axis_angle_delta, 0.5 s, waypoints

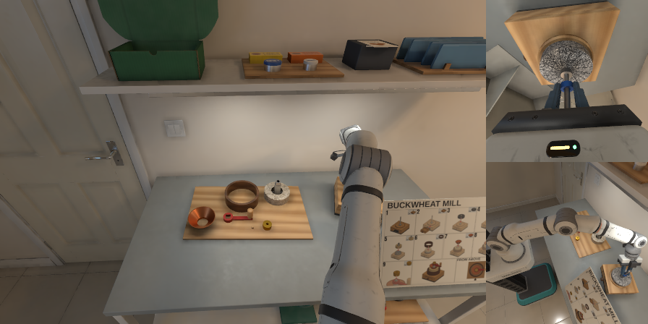R 690 -394 157, -17 -46 -87, 94 -33 -1, 24. Base. Camera 11 147 784, 79 -3 -61, -3 -100 0

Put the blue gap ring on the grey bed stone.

position: 0.0 0.0 -2.7; rotation: -0.24 -0.76 0.60 0.2; gripper: 0.0
base: 0.0 0.0 0.0
